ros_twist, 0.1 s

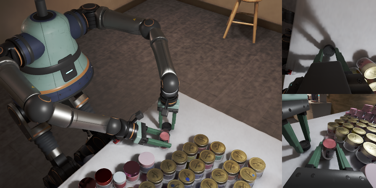R 609 63 33, 70 60 -39, 65 -76 1, 40. L 557 134 23, 0 1 -100, 87 49 0, 39. Camera 1025 -619 951, -48 59 -65, 78 63 0

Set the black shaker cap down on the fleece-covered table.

right_twist: {linear: {x: 0.000, y: 0.000, z: 0.000}, angular: {x: 0.00, y: 0.00, z: 0.00}}
right_gripper: {position: 0.030}
left_twist: {linear: {x: 0.001, y: 0.002, z: -0.020}, angular: {x: 0.00, y: 0.00, z: -0.04}}
left_gripper: {position: 0.000}
